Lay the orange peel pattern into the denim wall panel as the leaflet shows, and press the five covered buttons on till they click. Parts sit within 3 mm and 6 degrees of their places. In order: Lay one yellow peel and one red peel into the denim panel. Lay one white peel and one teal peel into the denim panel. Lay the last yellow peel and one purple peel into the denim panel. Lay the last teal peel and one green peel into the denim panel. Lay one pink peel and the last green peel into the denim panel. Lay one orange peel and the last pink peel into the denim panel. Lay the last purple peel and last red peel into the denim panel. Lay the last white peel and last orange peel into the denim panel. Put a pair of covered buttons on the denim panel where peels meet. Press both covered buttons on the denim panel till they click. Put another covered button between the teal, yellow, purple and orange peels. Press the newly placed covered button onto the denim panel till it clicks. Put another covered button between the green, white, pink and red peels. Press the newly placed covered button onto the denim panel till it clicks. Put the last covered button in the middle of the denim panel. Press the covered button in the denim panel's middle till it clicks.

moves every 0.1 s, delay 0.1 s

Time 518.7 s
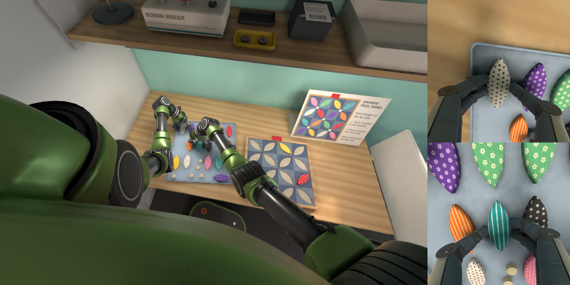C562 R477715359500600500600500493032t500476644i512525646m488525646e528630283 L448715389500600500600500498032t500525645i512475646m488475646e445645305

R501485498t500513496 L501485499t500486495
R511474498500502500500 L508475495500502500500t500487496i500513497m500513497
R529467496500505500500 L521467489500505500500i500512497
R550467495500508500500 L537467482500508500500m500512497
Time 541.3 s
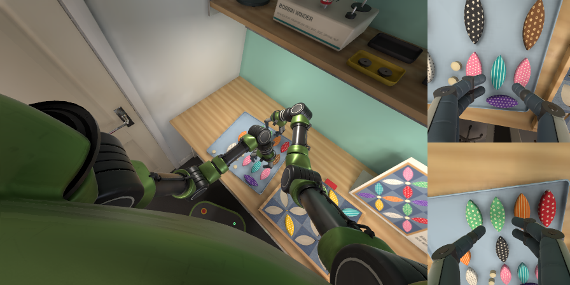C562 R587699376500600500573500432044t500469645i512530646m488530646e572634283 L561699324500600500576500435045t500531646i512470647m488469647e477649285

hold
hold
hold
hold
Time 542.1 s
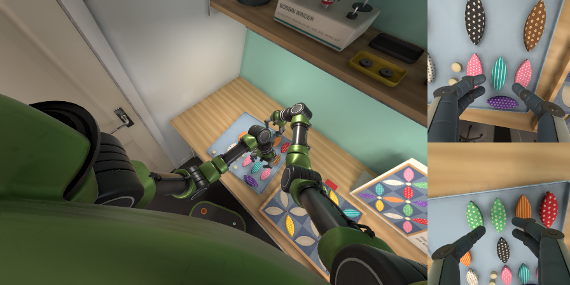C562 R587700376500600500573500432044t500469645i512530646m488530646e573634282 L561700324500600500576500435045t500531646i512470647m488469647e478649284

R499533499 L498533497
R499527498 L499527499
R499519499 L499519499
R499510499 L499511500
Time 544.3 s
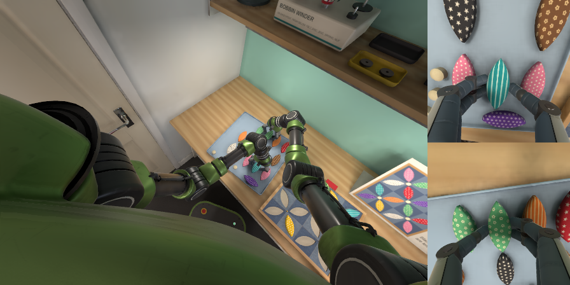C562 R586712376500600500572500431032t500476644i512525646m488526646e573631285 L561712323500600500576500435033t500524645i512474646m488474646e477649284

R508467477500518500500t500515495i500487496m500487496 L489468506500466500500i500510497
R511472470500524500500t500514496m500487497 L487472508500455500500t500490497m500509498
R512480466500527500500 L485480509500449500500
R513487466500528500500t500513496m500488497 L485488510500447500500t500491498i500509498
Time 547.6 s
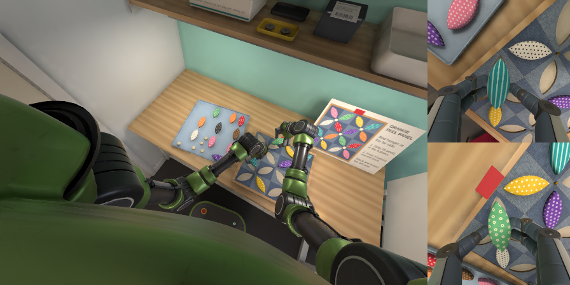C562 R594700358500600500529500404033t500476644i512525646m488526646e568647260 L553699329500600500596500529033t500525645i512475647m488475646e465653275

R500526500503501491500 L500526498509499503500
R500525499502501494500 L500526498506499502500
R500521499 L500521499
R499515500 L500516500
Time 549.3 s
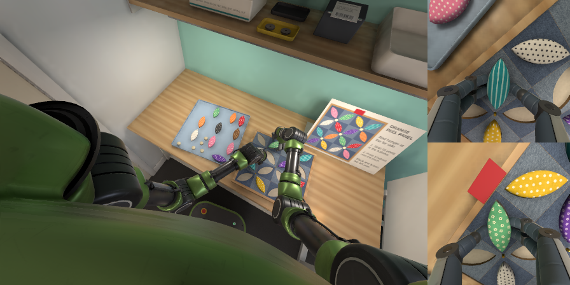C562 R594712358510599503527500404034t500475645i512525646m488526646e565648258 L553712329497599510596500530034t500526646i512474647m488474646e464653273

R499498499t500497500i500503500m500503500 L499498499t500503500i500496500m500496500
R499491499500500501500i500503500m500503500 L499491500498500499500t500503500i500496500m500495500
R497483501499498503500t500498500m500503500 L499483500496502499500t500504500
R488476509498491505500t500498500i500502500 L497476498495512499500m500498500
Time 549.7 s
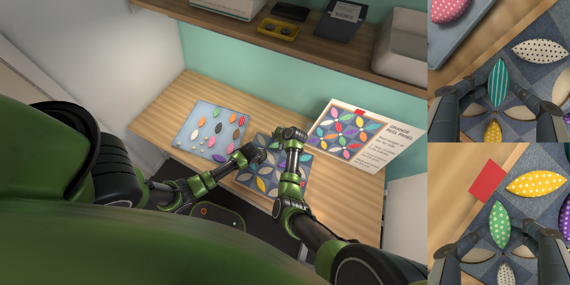C562 R594710358509600502527500404040t500472645i512529646m488529646e565648258 L553710329497600509596500530041t500529646i512471647m488471646e464653273

R477473518497482506500t500498500 L494474495494525499500
R464476528497472505500t500498500 L491477493494537500500
R456481534498466504500 L489482492495545500500
R452488537499463503500 L489487491497549500500
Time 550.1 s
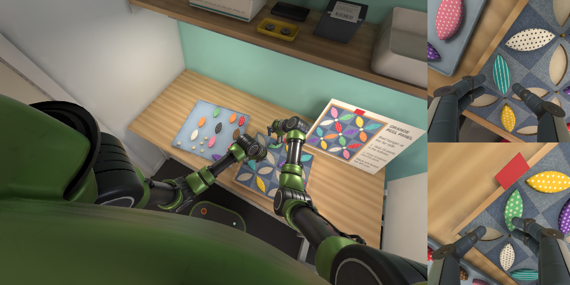C562 R585702365503600500549499413043t500470645i512530646m488530646e567645265 L551702327499600502600501499045t500531646i512470647m488469646e464653275

R453492536499464502500 L489492491498548500500
R462495528500472501500 L492496492499539500500
R474497518500481501500t500499500 L494498495499526500500
R487499508500490501500 L497499496499514500500
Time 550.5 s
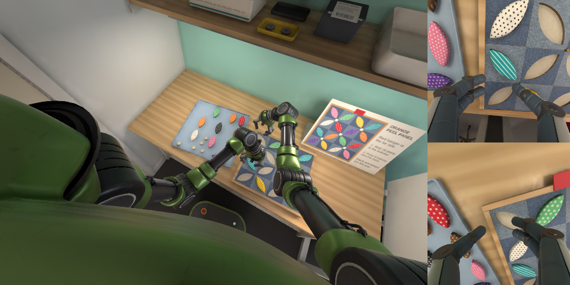C562 R570700377501600500579499439044t500469645i512530646m488530646e566636280 L548700324500600501585500448045t500532646i512470647m488469646e466653277

hold
hold
hold
hold
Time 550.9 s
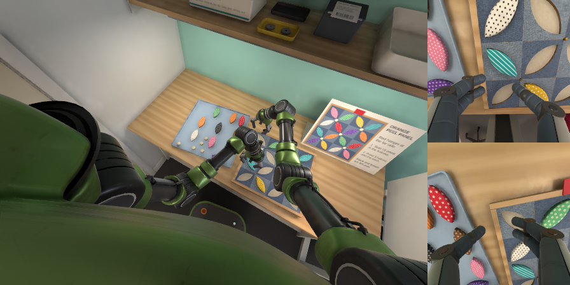C562 R568700378500600499583500444045t500469645i512530646m488530646e566634284 L548699323500600500581500441045t500532646i512470647m488469646e467652278

hold
hold
L500500499
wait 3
B502503502
B508512509
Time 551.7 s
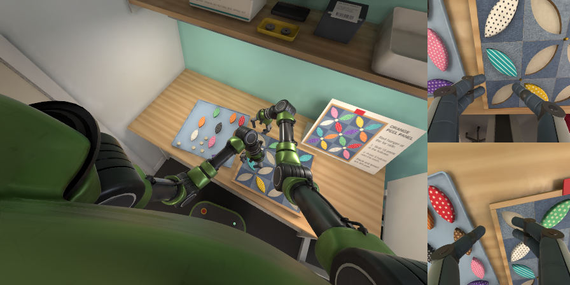C562 R568700378500600500583500444045t500469645i512530646m488530646e566634284 L548700323500600500581500441045t500532646i512470647m488469646e467652278

B515524520
B522536529
B527544536
B531549539
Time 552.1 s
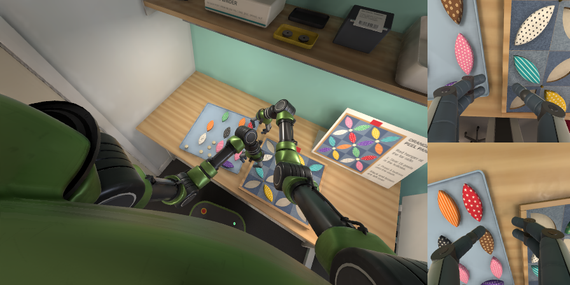C562 R567700380500600500583500444045t500469645i512530646m488530646e566633283 L546700325500600500581500441045t500532646i512470647m488469646e468652278

B531550540
B528547538
L501498496 B523539532
B518529524
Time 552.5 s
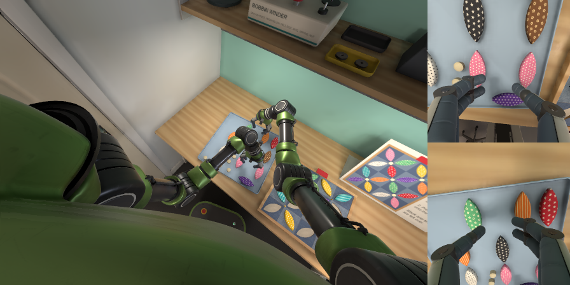C563 R568700377500600499583499444045t500469645i512530646m488530646e569634279 L548700322500600500581499441045t500532646i512470647m488469646e470652275

B510516514
hold
hold
hold
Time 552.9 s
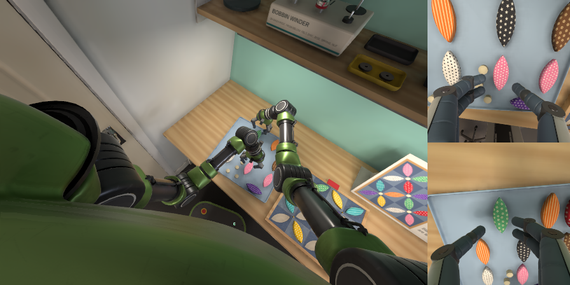C562 R569700377500600499583499444045t500468645i512530646m488530646e567634282 L549699322500600500581499441045t500532646i512470647m488469646e469652277

hold
hold
hold
hold
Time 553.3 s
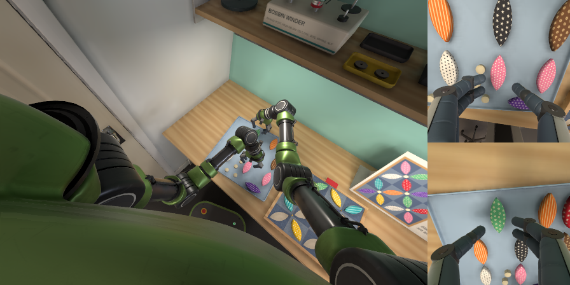C562 R568700379500600499583500444045t500468645i512530646m488530646e566634284 L548700324500600500581500441045t500532646i512470647m488469646e467652278

hold
hold
hold
hold
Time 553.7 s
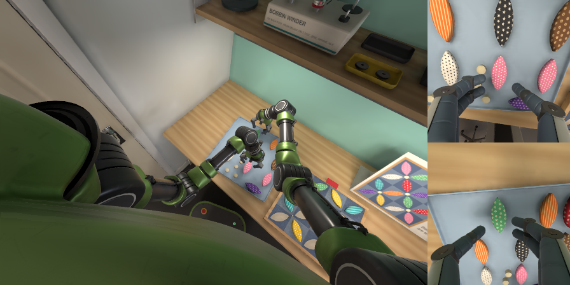C562 R568700378500600500583500444045t500468645i512530646m488530646e566634284 L548699324500600500581500441045t500532646i512470647m488469646e467652278

hold
R499512499 L501512498
R499524499501501500500 L502524497
R499533498 L502533496500501500500
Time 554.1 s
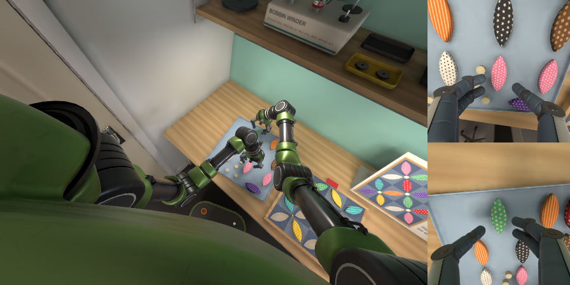C562 R568702378500600500583500444045t500468645i512530646m488530646e566633284 L548702323500600500581500441045t500532646i512470647m488469646e468652278

R499532499 L501533498
R499526499 L501527498
R499518499 L500519499
R499510499 L500510499
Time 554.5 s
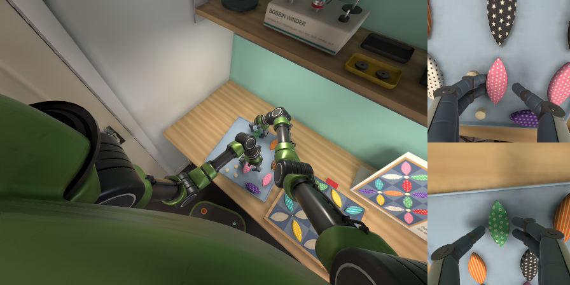C562 R568713378500600500582500443045t500468645i512530646m488530646e566631287 L549713323500600500580500440045t500532646i512470647m488469646e468652278

R500505498 L499505499
hold
hold
hold
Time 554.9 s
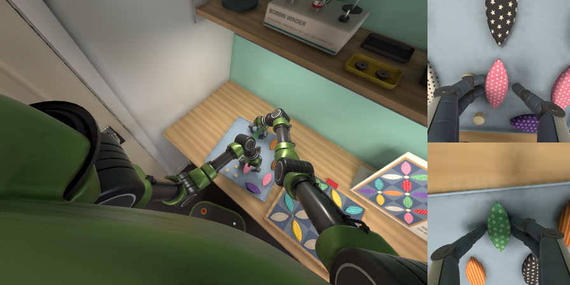C562 R568715378500600500582500443045t500468645i512530646m488530646e566630288 L549715323500600500580500440045t500532646i512470647m488469646e468652278

Rt500503500i500496500m500496500 Lt500495500i500504500m500504500
Li500505500
Rt500504500i500496500m500496500 Lt500495500m500504500
Rt500504500i500496500m500496500 Lt500496500i500504500m500504500
Lt500495499
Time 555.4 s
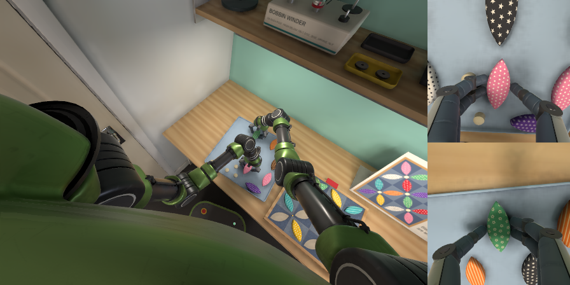C562 R568715378500600500582500443039t500471645i512527646m488527646e566630288 L549715323500600500580500440037t500528646i512474647m488473646e468652278

Rt500503500 Lt500487496i500509498m500508498
Rt500513496i500489497m500490497 Lt500481493i500514496m500513496
Rt500522491i500482494m500482494 Lt500484494i500513496
R499498499t500521492 L500498499t500486496m500512497
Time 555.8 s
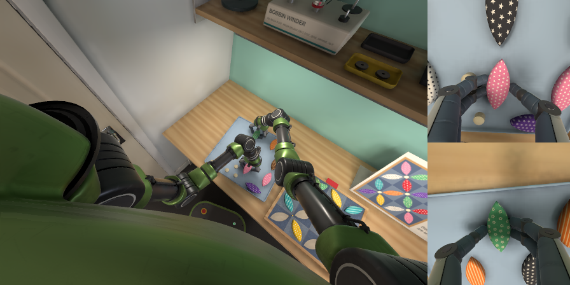C562 R568715378500600500582500443034t500474645i512525646m488525646e566630288 L549715323500600500580500440033t500524645i512475647m488474646e468652278

R499489499t500519493i500483495 L500490499t500488496
R500480498501499499500t500517494m500483495 L499478501501499499500t500488497i500512497
R507471496504489493500t500517495i500484496 L496461508503494497500m500511497
R515468492508477485500t500516495m500484496 L492448515506488493500t500488497
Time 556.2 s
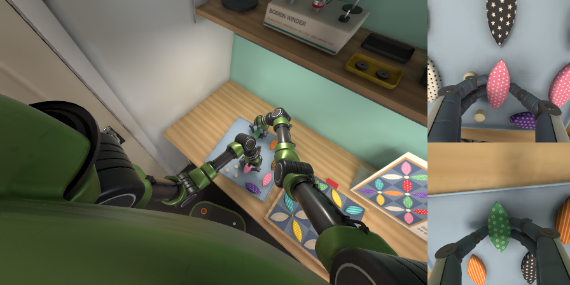C562 R568712378500600501582500443032t500476644i512525646m488525646e566632286 L549712323500600500580500441032t500524645i512475646m488474646e467652278

R521469490512465477500i500485496 L488440523509483490500t500488497i500511497
R523474488515457473500t500516495i500486496m500486496 L484439528510479487500t500489497i500510497m500510498
R520479487515452472500t500515496 L481442529511478486500
R516483487513450472500t500514496i500487496m500487496 L479447529510477486500m500509498
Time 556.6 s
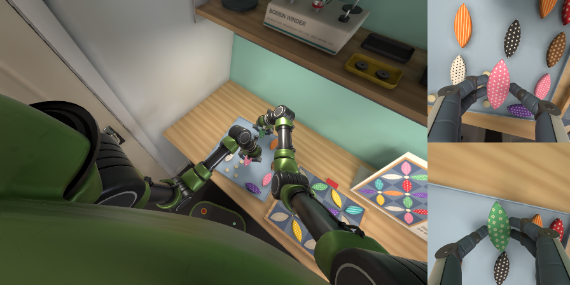C562 R575702376520596518596485475032t500475644i512524646m488525646e564639277 L545692330510599510590495456033t500525645i512475646m488474646e462654274

R509484486511449473500i500488496 L478451527510478486500
R504485485510448473500t500514496m500488497 L478455526509478486500t500490497i500509498
R498486483509447474500t500513496i500489497 L480459524508479487500
R494487480507447474500 L482464523507480488500
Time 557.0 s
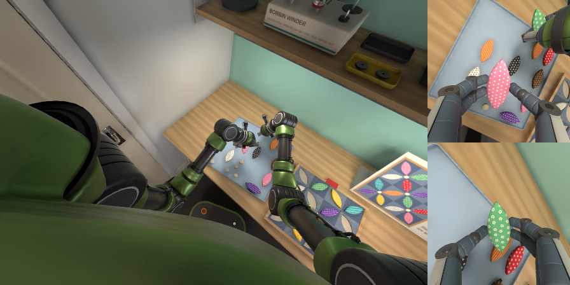C562 R580696372530582549583453529033t500475644i512524646m488525646e562646265 L538675341523594526596482480033t500525645i512475646m488474646e455655269

R489489477505446475500 L485471524505482489500
R486491474504446476500 L489478524503483491500
R484494471502446476500 L495488526500485493500m500508498
R484497468501446476500 L501497527498486495500
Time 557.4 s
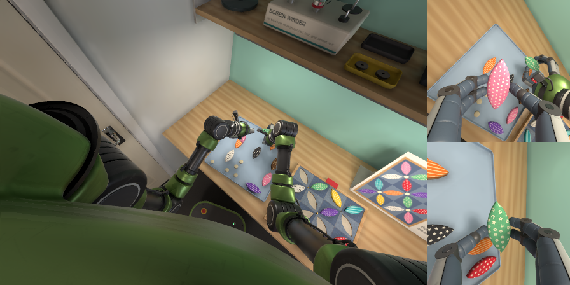C562 R576691365513570570533430564033t500475644i512524646m488525646e560651253 L533664350528589537595470501033t500525645i512475647m488474646e453655267

R485500465498445476500 L507509529496488497500
R487503462496445476500 L513518530494489498500
R490506460494446475500 L519527530492491501500
R494510458493447475500 L523533529490492503500
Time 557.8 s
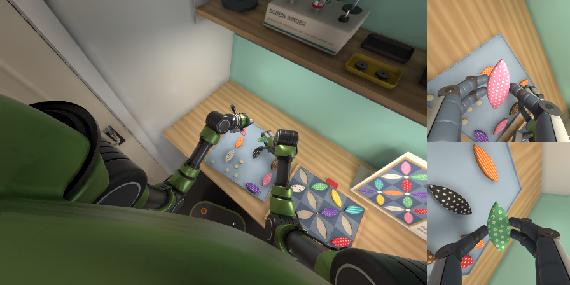C562 R571691354486571569466431564033t500475644i512524646m488525646e558653243 L535665361526589537592466517033t500525645i512475647m488474646e457654272

R500512457491447474500 L527539527488493505500
R507513457489448474500 L530542525486494506500
R514512456486449472500 L532544521485495508500
R520512456484450472500 L533544517484496509500
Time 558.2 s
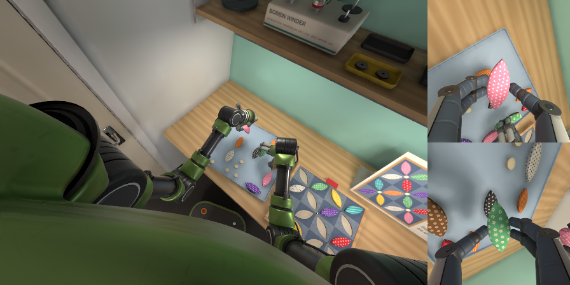C562 R570695338472584546416455530033t500475644i512524646m488525646e556654234 L544679371518595526592474530033t500525645i512475647m488474646e466652284

R527509456482452471500 L532543511484496510500
R531506459481455471500 L529538506485496510500
R527503468483465476500 L521528502488497509500
R519501479488476483500 L514516499492498506500
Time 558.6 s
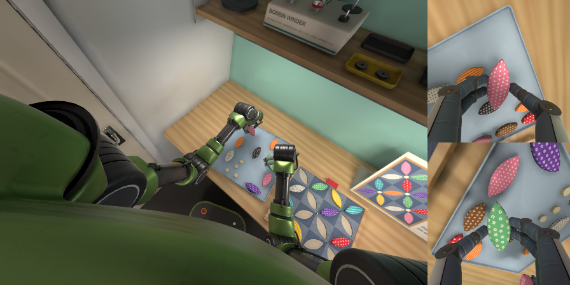C562 R579699322486598513403489480033t500475644i512524646m488525646e554655227 L555695375506600507592492539033t500525645i512475647m488474646e480644298

R510499489494488491500 L506507499
hold
R500499498499499499500
hold
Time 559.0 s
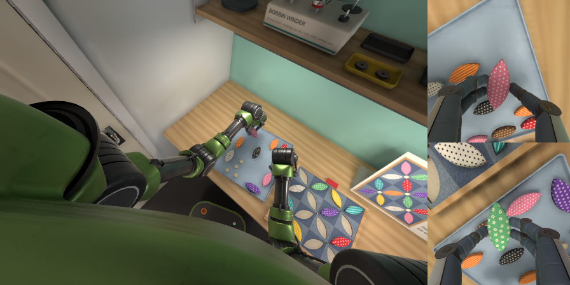C562 R584699317500600500408500460033t500475644i512524646m488525646e554655225 L558699375500600500591500541033t500525645i512475647m488474646e485639303

Lt500491498m500509498
B500499499
B496493490
B489482475
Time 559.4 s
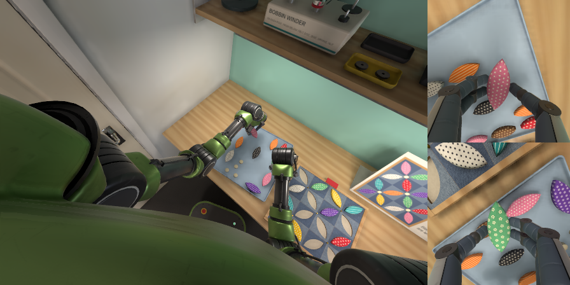C562 R584700317500600500409500460033t500475644i512524646m488525646e554655225 L559699375500600500591500541033t500525645i512476647m488475646e485640303

B480469458
B474459445
Lt500491498i500508498m500507498 B470454436
B468452434
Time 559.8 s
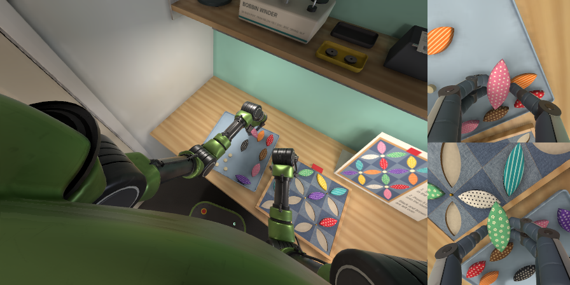C563 R585699315501600499408500460033t500475644i512524646m488525646e556655222 L560699373501600500591499541033t500525645i512476647m488475646e487640300

Lt500492498 B470455438
Li500507498 B475462447
B482473460
B490485478
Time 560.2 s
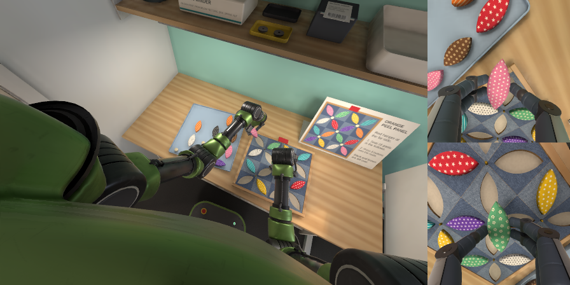C562 R583700317499600500408500460033t500475644i512524646m488525646e552655226 L557699376500600500591500541033t500526645i512476647m488475646e483640305

hold
hold
hold
hold
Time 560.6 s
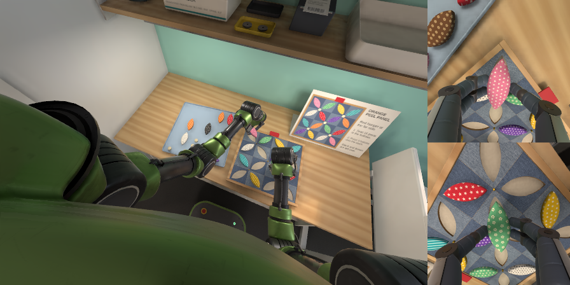C562 R584700317500600500408500460033t500475644i512524646m488525646e554655226 L558699376500600500591500541033t500526645i512476647m488475646e485640304

hold
hold
hold
hold
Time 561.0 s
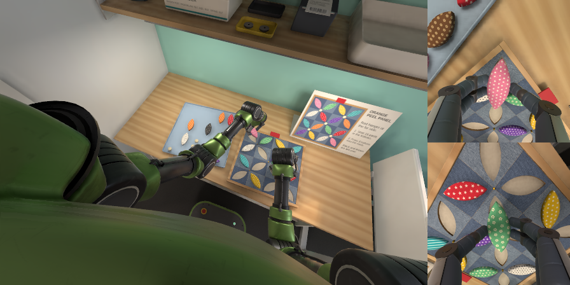C562 R584699317500600500408500460033t500475644i512524646m488525646e554655225 L558699375500600500591500541033t500526645i512476647m488475646e485640303

Rt500512497
hold
hold
hold
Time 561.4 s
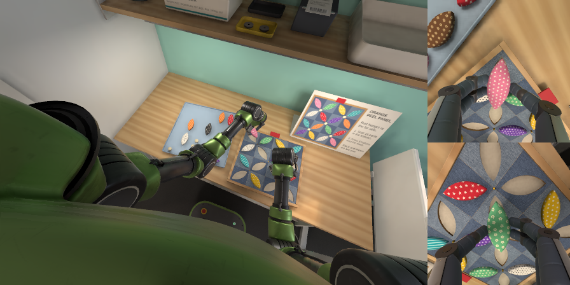C562 R584700317500600500408500460033t500475645i512524646m488524646e554655225 L559699375500600500591500541033t500526645i512476647m488475646e485640303

R502509498496500498500 L502508498505499502500
R504519497492501496500 L503518498509497504500
R504526498492501496500m500489497 L503526497509497504500
R502526498494501497500t500512497i500490497 L501526499506498503500
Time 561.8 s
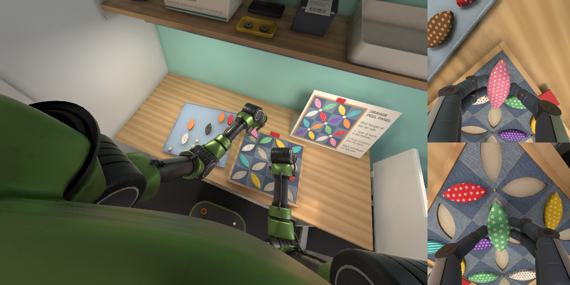C562 R585702316502600496408500460033t500474645i512524646m488524646e554655227 L559702375498600505591500542033t500526645i512476647m488475646e485640302

R500520499 L501521499
R499514499 L500514499
R499508499 L499508499
R499504499
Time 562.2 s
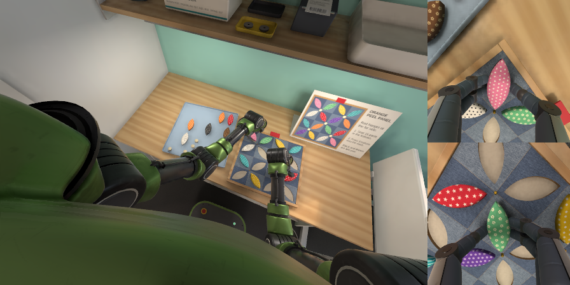C562 R586710316504599490408500461033t500474645i512524646m488524646e555655229 L560710375495599509590500543033t500526645i512476647m488475646e487640301

R499501500 L500501498
R498500502 L501500497
hold
hold
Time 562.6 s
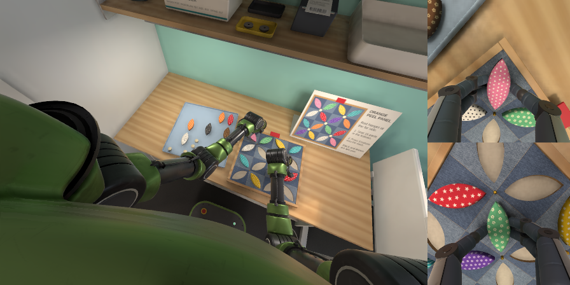C562 R586712316505599490408500461033t500474645i512524646m488524646e555655229 L560711375495599510590500543033t500526645i512476647m488475646e487640301

L499499498
hold
hold
hold
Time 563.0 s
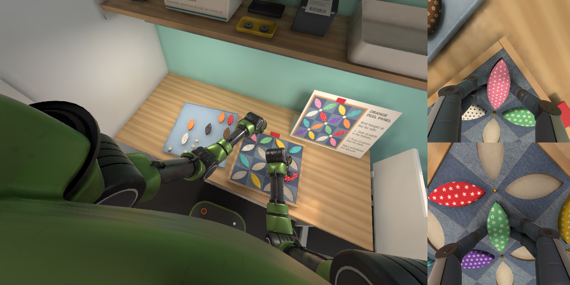C562 R585712316504599490408500461033t500474645i512524646m488524646e555655229 L560711374495599510590500543033t500526645i512476647m488475646e487640301

hold
Rt500506499i500495499m500495499 Lt500496499i500504499m500504499
R499500499t500499500i500499500m500499500 L499500499t500501500i500501500m500501500
Rt500499500i500502500m500502500 Lt500501500i500498500m500498500
R499498499t500498500i500503500m500503500 L499497500t500502500i500497500m500497500
R500491499502500501500t500497500i500504500m500504500 L499490500498500499500t500503500i500496500m500496500
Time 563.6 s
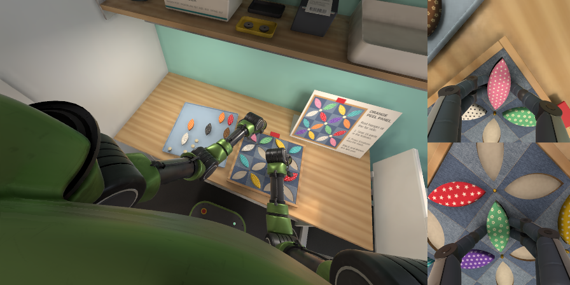C562 R585712316504599490408500461036t500472645i512525646m488525646e555655229 L560712374495599510590500543036t500527646i512475647m488474646e487640301

R497483499505501503500m500503500 L498483500497500498500t500504500i500496500m500496500
R482473499512510510500i500503500m500503500 L488476503495502497500m500498500
R463465499519521517500 L476474505494504498500m500499500
R446461499524533525500t500499500i500502500 L463476509495507498500
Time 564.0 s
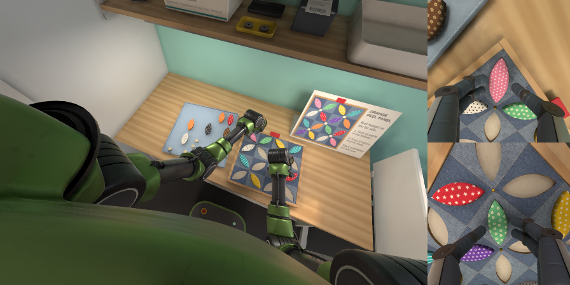C562 R583707316500600496407498464042t500470645i512529646m488529646e554655226 L559707374497600506590500543043t500531646i512471647m488470646e485640301

R437460499524541530500m500501500 L455482510496508498500i500499500
R438461500522547533500 L449488512497509499500
R444463500518549534500 L448492512498510499500
R454467501514551533500 L447496513499510500500
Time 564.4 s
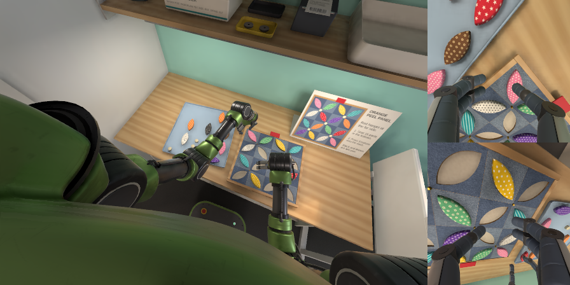C562 R563693318474591532404472504044t500469645i512530646m488530646e554654216 L545700378500600501594499535044t500532646i512470647m488470646e477643301

R462471503510552532500 L446499513499510500500
R471477506507553531500 L445500513500510501500
R477484510504554530500 L444500513500510501500
R483493514501555529500 L443499513500511500500
